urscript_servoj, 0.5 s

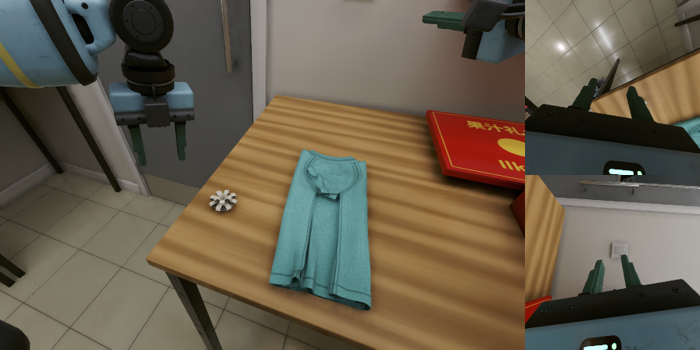R joints 153 38 -106 95 38 -20 -31, 705 -88 310, 82 56 -6, -11 27 96, 31. L joints 149 50 -103 99 107 -102 90, 505 300 93, -9 11 -99, 66 -73 -14, 54. Torso joints 301. Base. Head 17 41. Camera 227 25 349, 72 22 -66, 30 -95 0
servoj([2.6735, 0.6673, -1.8454, 1.6513, 0.6638, -0.3435, -0.5481]) # right
rq_move(183) # right
servoj([2.6047, 0.8662, -1.8052, 1.7286, 1.8669, -1.7763, 1.5730]) # left
rq_move(129) # left
set_torso([0.301])
set_base([0.000, 0.000, 0.0000])
set_head([0.3017, 0.7193])

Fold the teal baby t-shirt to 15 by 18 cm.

servoj([2.6752, 0.6762, -1.8478, 1.6528, 0.6902, -0.3718, -0.5318]) # right
set_base([0.000, 0.000, 0.0003])
